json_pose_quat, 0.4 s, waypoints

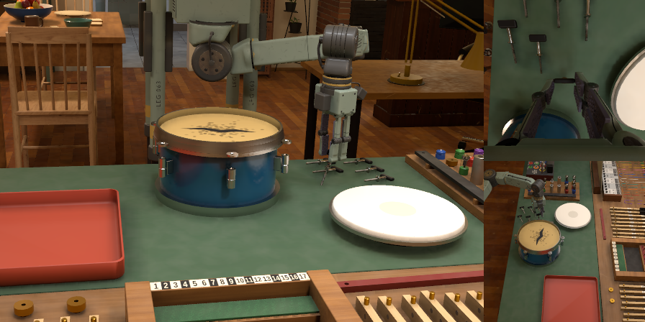R 668 198 82, 0 0 -100, 93 37 0, 35. Base. Camera 2029 -320 554, -92 21 -33, 21 98 4
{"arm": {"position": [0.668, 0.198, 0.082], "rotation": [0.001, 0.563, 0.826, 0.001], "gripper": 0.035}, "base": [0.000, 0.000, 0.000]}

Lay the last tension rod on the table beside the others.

{"arm": {"position": [0.658, 0.225, 0.052], "rotation": [0.001, 0.563, 0.826, -0.001], "gripper": 0.031}}
